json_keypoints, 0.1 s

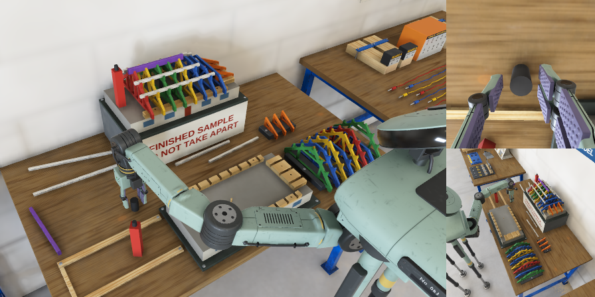R 738 400 49, 0 0 -100, 1 -100 0, 44. Base. Camera -60 701 1062, 57 -46 -68, -58 -81 7
{"arm": {"points": [738.4, 400.2, 168.6, 738.0, 432.1, 48.7, 738.4, 368.4, 48.6]}, "base": [0.0, 0.0, 0.000]}

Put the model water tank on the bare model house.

{"arm": {"points": [737.9, 399.2, 158.6, 737.7, 431.2, 38.7, 737.9, 367.5, 38.6]}, "base": [0.1, 0.0, 0.000]}
